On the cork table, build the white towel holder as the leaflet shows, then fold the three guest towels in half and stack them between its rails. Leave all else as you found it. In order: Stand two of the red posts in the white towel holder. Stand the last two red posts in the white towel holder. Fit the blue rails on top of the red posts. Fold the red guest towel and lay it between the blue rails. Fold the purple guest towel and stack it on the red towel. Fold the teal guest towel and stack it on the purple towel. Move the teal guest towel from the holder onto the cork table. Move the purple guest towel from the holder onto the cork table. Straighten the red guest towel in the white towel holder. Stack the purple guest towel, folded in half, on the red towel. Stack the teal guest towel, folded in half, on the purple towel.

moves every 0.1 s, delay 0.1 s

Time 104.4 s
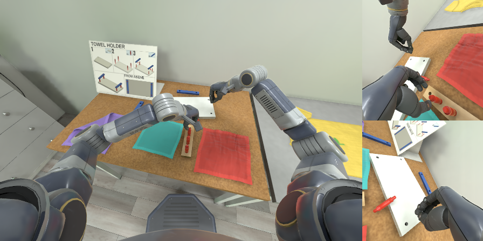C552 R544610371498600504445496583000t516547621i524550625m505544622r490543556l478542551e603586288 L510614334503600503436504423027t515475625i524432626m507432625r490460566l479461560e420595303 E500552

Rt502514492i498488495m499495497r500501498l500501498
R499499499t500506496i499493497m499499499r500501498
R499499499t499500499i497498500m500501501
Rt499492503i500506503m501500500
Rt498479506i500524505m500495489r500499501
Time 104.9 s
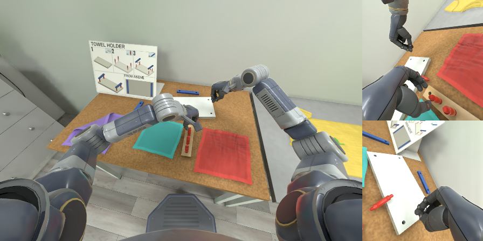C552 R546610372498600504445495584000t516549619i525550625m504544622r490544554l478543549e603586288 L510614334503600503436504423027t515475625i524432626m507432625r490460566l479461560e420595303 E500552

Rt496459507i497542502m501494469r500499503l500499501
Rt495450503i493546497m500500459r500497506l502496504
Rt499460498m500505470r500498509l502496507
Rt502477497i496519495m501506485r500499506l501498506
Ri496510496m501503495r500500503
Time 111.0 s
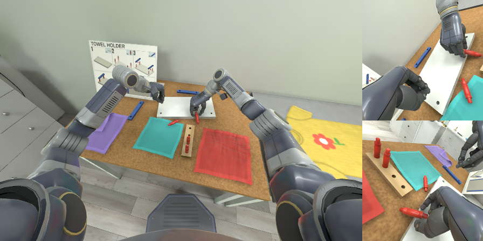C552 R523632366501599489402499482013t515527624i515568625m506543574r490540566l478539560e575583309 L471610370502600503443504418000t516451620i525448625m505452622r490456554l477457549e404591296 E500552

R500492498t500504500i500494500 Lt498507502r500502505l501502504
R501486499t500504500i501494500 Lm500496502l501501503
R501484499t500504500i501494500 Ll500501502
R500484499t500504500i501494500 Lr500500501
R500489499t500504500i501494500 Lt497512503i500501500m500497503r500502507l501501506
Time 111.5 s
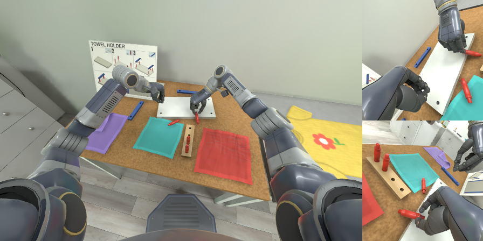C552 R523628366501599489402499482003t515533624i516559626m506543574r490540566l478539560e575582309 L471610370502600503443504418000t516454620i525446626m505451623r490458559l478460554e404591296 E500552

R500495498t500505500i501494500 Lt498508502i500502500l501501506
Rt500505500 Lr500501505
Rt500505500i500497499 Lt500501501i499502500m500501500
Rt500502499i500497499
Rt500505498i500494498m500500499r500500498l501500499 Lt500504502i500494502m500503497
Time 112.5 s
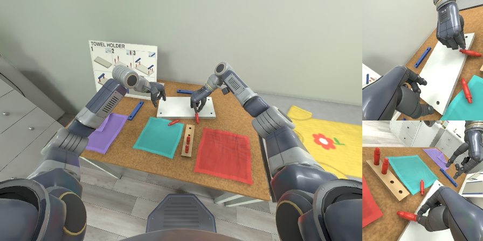C552 R523625366501599489402499482000t515540624i517551625m506543571r490540563l479539557e576581309 L471610370502600503443504418040t515493626i522415629m504462592r490460566l479461560e404591296 E500552

Lt500509498i497490497m501497494
hold
Rt500504499
Rt500503499m500500499
Rt500502499i500497499 L501500498500499499500t500494501i500506501
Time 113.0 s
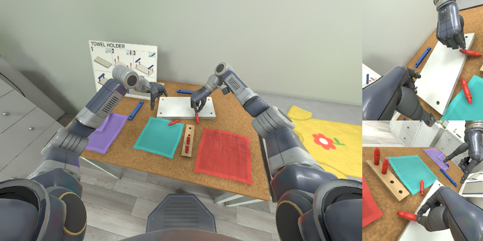C552 R523625366501599489402499482000t515540624i517551625m506543569r490541561l479540555e576581309 L471610370502600503443504418071t515512623i515395624m506457574r490460566l479461560e404591296 E500552

Rt500496500i499505501m500500502r500500501l500500501 L503501496500496498500t500489501i500511501
R500500499t500487500i498515501m500500505r500499503l500499503 L504503494500492497500t500486501i500512501
R500500499500500501500t500484500i498522501m500500506r500499505l500499504 L506505491499488495500t500487500i500513500
R500501498i499515499m500500502r500499503 L508506489499485493500t500488500i500513500
R501501498m500500501r500500502 L509506488500483493500t500487500i500512500
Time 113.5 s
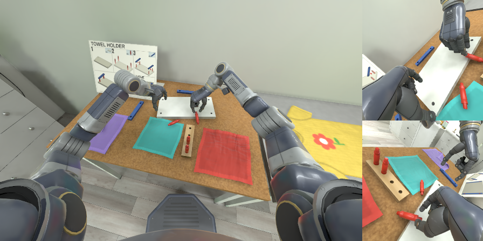C552 R522625366500599489402498482014t515527624i515568626m506543574r490540565l478539559e575581309 L473612367508600503455507411046t515495624i515412625m506457574r490460566l479461560e405594294 E500552

R501501499 L509506488500483493500t500487500i500513500
R500502499 L509507488500483493500t500489500i500511500
R499503498 L510507488499483492500t500492500i500505500
R500504498 L510507488499483492500t500499500i500503500e509514493
R501505499 L509507488500483493500t500498500e509513494
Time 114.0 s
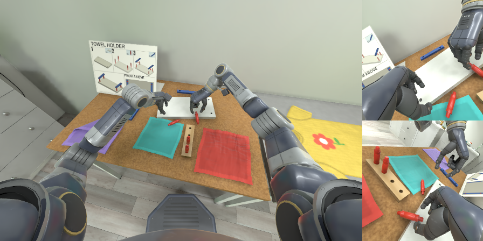C552 R522627366500599489402498482019t515523624i515571625m506543574r490540566l478539559e575582309 L479616361521597507488510401022t515479624i515427625m506457574r490460566l479461560e408604289 E500552

R500506499 L508507489500483493500t500496499i500507499r500500499l500500499
R500507498 L507507490499483493500t500499500i499501500r500499500l501500500
R500508498 L506507491499483493500t500494499i500506499r500500499l500500499
R500508498 L506509492500483493500t500501500i500498500r500500501l500500501
R500506498 L506514492500483493500
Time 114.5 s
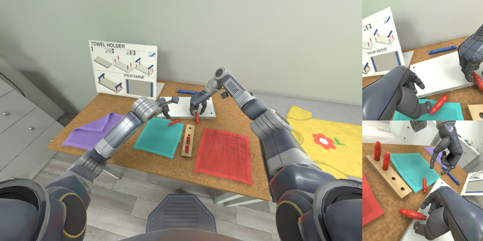C552 R522631366500599489402498482019t515523624i515571625m506543574r490540566l478539559e575583308 L483620357531594515522509403016t515475624i515432625m506457574r490460566l479461559e414612285 E500552

R500504499 L505518492500483492500
L503520494499484493500e511513487
L501519496499486494500e509509490
L500514498500489496500r500500499l500500499
L500509499500493497500
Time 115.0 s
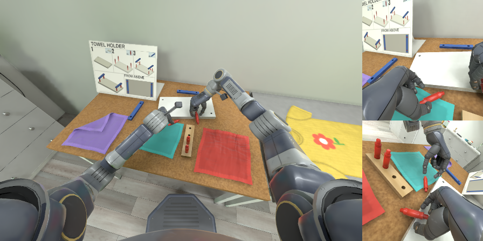C552 R522632366500599489402498482019t515523624i515571625m506543574r490540566l478539559e574584308 L485629354537590524550503413020t515478624i516429625m506457574r490460567l478461560e421620278 E500552

hold
Rt500501500
hold
hold
Rt500504500i500497500 L500505499
L500511499
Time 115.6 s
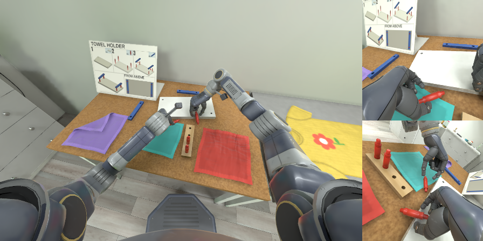C552 R522632366500599489402498482018t515524624i515571625m506543574r490540566l478539559e574584308 L485631354538589526553502415020t515478624i516429625m506457574r490460566l478461559e423621277 E500552

Rt500504500i500497500 L499511499
Rt500503500i500497500 L499508499
Rt500503500i500497500 L499507499
Rt500503500i500497500 L500506499
Rt500503500i500497500 L500505499
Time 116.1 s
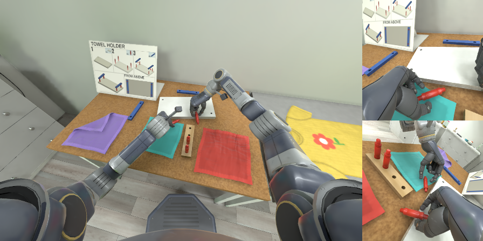C552 R522632366500599489402498482011t515529624i515566625m506543574r490540566l478539559e574584308 L485637354537589526553502415020t515478624i516429625m506457574r490460566l478461559e423623273 E500552

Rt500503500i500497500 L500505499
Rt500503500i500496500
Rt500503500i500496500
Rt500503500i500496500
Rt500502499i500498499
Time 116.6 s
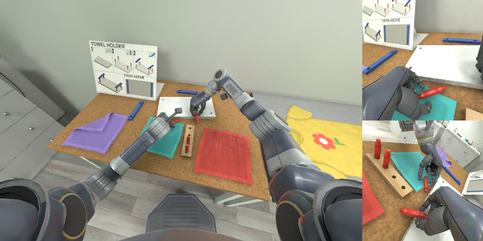C552 R522632366500599489402498482005t515533624i516563626m506543574r490540566l478539559e574584308 L485638354538589526553502415020t515478624i516429625m506457574r490460566l478461559e423624272 E500552

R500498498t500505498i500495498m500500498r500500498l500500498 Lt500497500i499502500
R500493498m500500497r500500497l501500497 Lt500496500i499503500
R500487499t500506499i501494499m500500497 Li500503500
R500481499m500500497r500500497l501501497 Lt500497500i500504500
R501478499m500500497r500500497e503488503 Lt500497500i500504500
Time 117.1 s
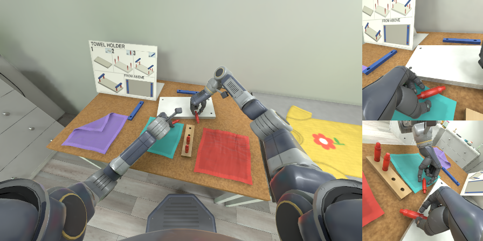C552 R522629366500599489402498482000t515536623i516558625m506543571r490540563l479539557e575583308 L485638354538589526553502415015t515474624i515431625m506457574r490460566l478461559e423624272 E500552

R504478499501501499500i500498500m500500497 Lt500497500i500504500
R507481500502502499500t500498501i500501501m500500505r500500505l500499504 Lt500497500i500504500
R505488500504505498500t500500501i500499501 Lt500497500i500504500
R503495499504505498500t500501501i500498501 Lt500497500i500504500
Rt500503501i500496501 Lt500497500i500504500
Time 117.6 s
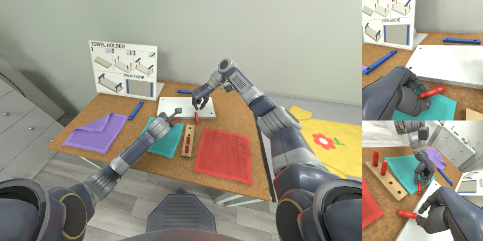C552 R525620366502600494401501487000t515538624i516556625m506543574r491540566l479539559e579580308 L485638354538589526553502415008t515470624i515437625m506457574r490460566l478461559e423624272 E500552

Rt500504500i501495500 Lt500497500i501504500
Lt500499500i500501500
Rt499500500i500499500 L500499499t500495498i501505498m500500498r500500498l501500499
R498501499499498500500t500493500i499506500 L500497499t500494498i501507498m500500497r500500497l501500497
R497502499499497501500t500486500i498515500 L500495499m500500497r500500497
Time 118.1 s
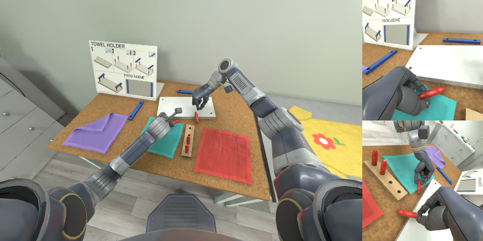C552 R525620366502600494401501488000t515540625i517553626m506543574r490540566l479539559e581580307 L485638354537589526553502415005t515468624i516440625m506456573r490460565l479461559e423624272 E500552

R496503499499497501500t500485500i498518500 L500494499m500500497r500500497l501500497
R497505499499498500500 L500493499m500500497r500500497
R497506498499498500500i500506499 L500491499m500500497r500499498l500499498
R497507498499497501500 L500490499
R497507499499497501500 L499490499m500500497r500499499l500499499
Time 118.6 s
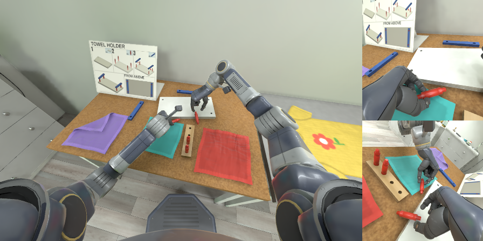C552 R523623366501600492401500483018t515524625i515570626m506544574r490540566l479539559e577580309 L485634354538589526553502415005t515468624i516440625m506456568r490460561l479460555e423623274 E500552

R497508499498497500500 L499490499
R497508499 L500490499
R498508499500499501500 L500489499
R499509498 L500488499
R500508498500500500500 L500490499r500499499
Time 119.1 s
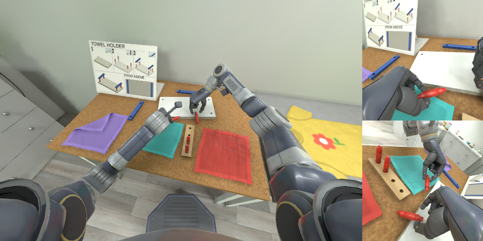C552 R522627366500599490402498479018t515524625i515570626m506544574r490540566l479539559e574581310 L485629354538589526553502415005t515468624i516440625m506456566r490459560l479460554e423621277 E500552

L500495499
R500500499 L500498499
hold
hold
R501501499 L499491501
R501504499 L497483502500500501500e496490514
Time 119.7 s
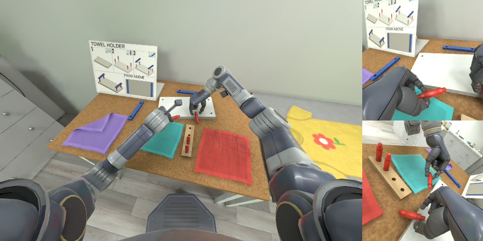C552 R522629366501599490402498479018t515524625i515570626m506544574r490540566l479539559e573582309 L485627354538589525553502415005t515468624i516440625m506456566r490458559l479460554e423620278 E500552

R500505499 L497485503500503505500
R500504499 L498492503500506509500
R500503499 L498495503501508513500
R500503498 L498496503501508515500
R500503498 L498497504501509516500
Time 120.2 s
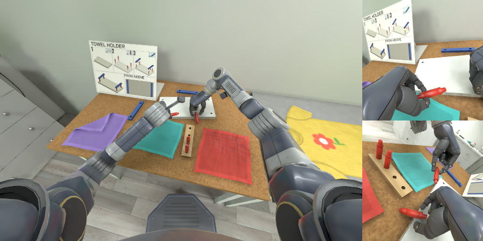C552 R522632366501599490402498479018t515524625i515570626m506544574r490540566l479539559e573583309 L483621356525594523544510411005t515468624i516440625m506456566r490458559l479460554e422615286 E500552

R500502499 L497497505500509516500
R500501499 L496497506500509516500e495484516
L497497506501509516500e495483515
L496497505501509516500
L496497505501509516500
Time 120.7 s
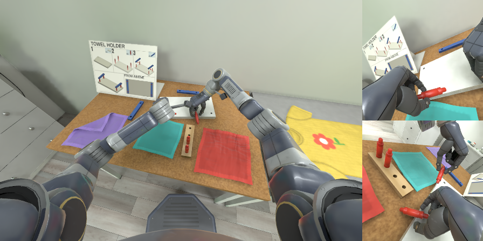C552 R522633366501599490402498479018t515524625i515570626m506544574r490540566l479539559e573584309 L480620360500597522523522405005t515468624i516440625m506456566r490458559l479460554e420607294 E500552

L497497505501510516500
L497498505501510516500
L496498505500509516500
L496497505501509516500
L496498505501509516500e497485509
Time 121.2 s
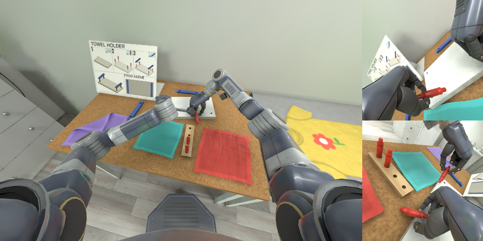C552 R522633366501599490402498479018t515524625i515570626m506544574r490540566l479539559e573584309 L477619363474593526498526403005t515468624i516440625m506456566r490458559l479460554e419600299 E500552

L496498505501509516500
L496498505500509516500
L496498505500509516500
L496498505501509516500
L496498504501509516500
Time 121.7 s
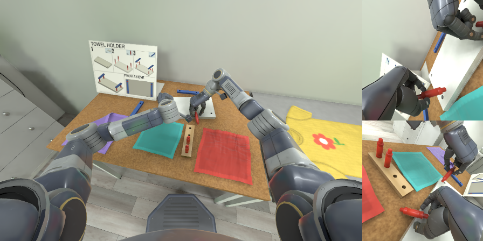C552 R522633366501599490402498479018t515524625i515570626m506544574r490540566l479539559e573584309 L474618367452581533474523406005t515468624i516440625m506456566r490458559l479460554e417593303 E500552

L496499504500509516500e497486506
L495499505501510516500
L495499505501510516500
L496499504500509515500
L496499502500508514500
